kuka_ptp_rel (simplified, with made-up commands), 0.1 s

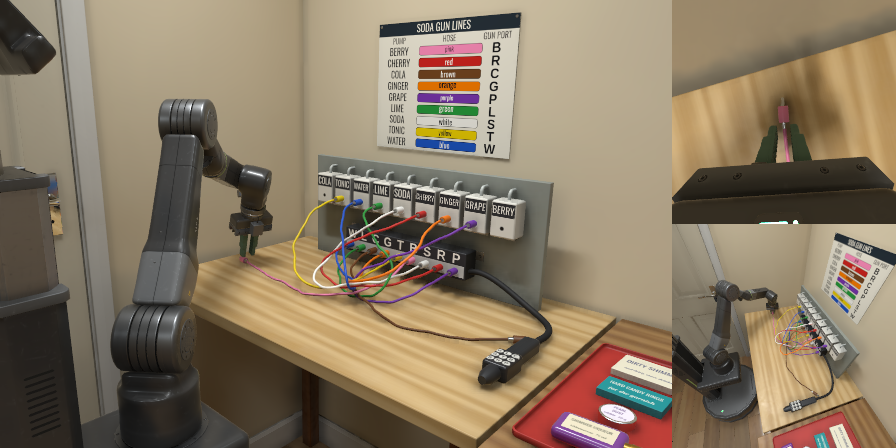R joints -40 40 67 13 59 -45, 547 379 41, 6 30 -95, 98 -18 0, 18. Torso joints 264. Base. Camera -368 -861 501, 70 68 -24, 70 -72 1

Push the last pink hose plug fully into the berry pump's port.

PTP_REL {A1 0.08, A2 0.42, A3 0.45, A4 0.15, A5 -0.83, A6 -0.33}
